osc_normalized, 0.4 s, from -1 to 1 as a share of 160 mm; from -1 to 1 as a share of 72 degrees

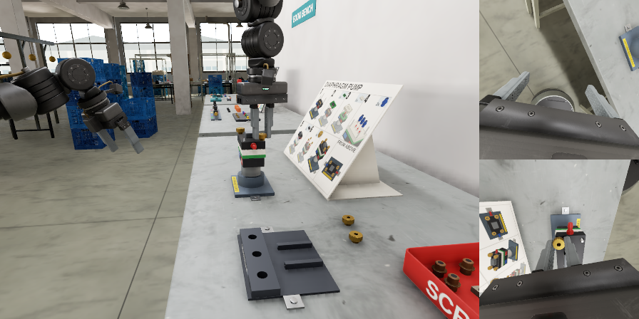R 581 -175 155, 0 0 -100, -78 63 0, 20. L 427 158 111, 40 -11 -91, -3 -99 11, 110. Base. Camera -7 -512 298, 79 54 -29, 56 -83 -2

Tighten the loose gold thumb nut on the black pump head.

[0.000, 0.000, -0.001, 0.000, 0.000, -0.684, 0.99, 0.000, 0.000, 0.000, 0.000, 0.000, 0.000, -1.00, 0.000, 0.000, 0.000]
